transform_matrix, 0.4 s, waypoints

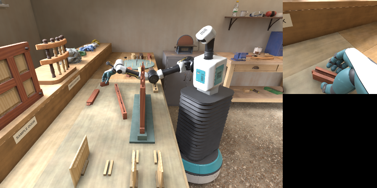R 697 -566 51, 46 6 -88, 12 -99 0, 38, tips 15 21 124, 21 73 125, 4 74 126, -12 72 122, -28 75 109. Base. Camera 1139 758 598, -48 -76 -44, -85 53 1
matrix: 0.878 0.123 0.462 0.697 0.108 -0.992 0.060 -0.566 0.466 -0.003 -0.885 0.051; gripper: 0.038; thumb: 0.015 0.021 0.124; index: 0.021 0.073 0.125; middle: 0.004 0.074 0.126; ring: -0.012 0.072 0.122; little: -0.028 0.075 0.109
base: 0.000 0.000 0.000

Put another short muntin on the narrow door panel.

matrix: 0.877 0.122 0.465 0.702 0.107 -0.993 0.058 -0.566 0.468 -0.001 -0.884 0.040; gripper: 0.032; thumb: 0.015 0.025 0.124; index: 0.021 0.068 0.125; middle: 0.004 0.068 0.125; ring: -0.012 0.068 0.122; little: -0.028 0.070 0.109
